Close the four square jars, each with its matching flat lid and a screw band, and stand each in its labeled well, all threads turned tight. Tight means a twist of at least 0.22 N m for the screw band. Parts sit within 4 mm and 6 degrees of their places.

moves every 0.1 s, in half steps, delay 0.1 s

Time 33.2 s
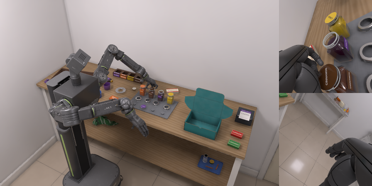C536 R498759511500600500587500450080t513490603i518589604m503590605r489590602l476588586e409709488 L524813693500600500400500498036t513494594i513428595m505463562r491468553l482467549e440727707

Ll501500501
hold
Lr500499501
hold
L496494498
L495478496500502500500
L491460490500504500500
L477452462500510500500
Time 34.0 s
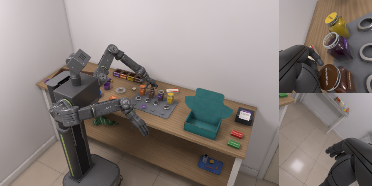C536 R498759511500600500587500450080t513490603i518589604m503590605r489590602l476588586e409709488 L523812693500600500400500498036t512494594i513428595m505463562r492467555l482467550e439726706

L460454431500516500500t500499500
L444474401500524500500t500499499i500501499
L436498384500528500500
L433522376500532500500e487526510
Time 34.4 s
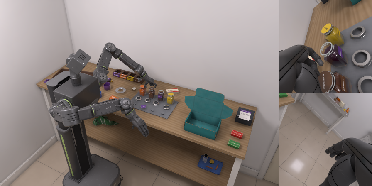C536 R498759511500600500587500450080t513490603i518589604m503590605r489590602l476588586e409709488 L519805685500600500400500505036t512494593i513428594m505463562r492467555l482467550e435722706

L433544376498532499500
L437566387497530501500
L444584401497528501500
L459586426499522502500
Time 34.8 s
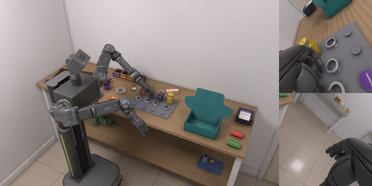C536 R498759511500600500587500450080t513490603i518589604m503590605r489590602l476588586e409709488 L509811666500600501402500521035t512493593i513429594m505463562r492467555l482467550e434727708

L473578452500516500500
L484554476500510500500
hold
hold
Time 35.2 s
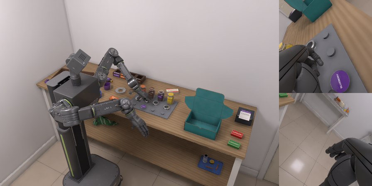C536 R498759511500600500587500450080t513490603i518589604m503590605r489590602l476588586e409709488 L504823657500600500405500531035t512493593i513429594m505463562r492467555l482467550e439736708

L496502498
hold
hold
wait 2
L498514499
